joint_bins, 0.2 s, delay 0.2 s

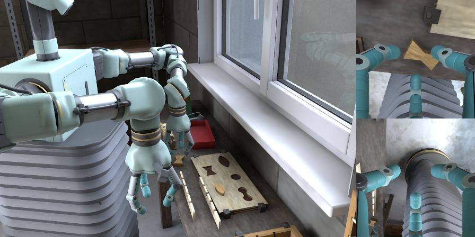R joints 128 60 -124 120 -104 98 19, 404 -317 1001, 0 0 -100, -100 -7 0, 49, tips 0 -33 147, 28 16 147, -28 16 147. L joints 84 52 -102 131 -134 95 24, 362 223 830, 0 0 -100, 88 -47 0, 49, tips 0 33 147, 28 -16 146, -28 -16 147. Torso joints 334. Base. Camera 596 -927 1472, -18 90 -40, 98 18 -4

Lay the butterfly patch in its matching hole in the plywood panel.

128 128 128 128 128 128 128 88 128 128 128 128 128 128 128 128 128 128 128 128 128 128 128 128 88 128 128 128 128 128 128 128 128 128 128 128 128 128
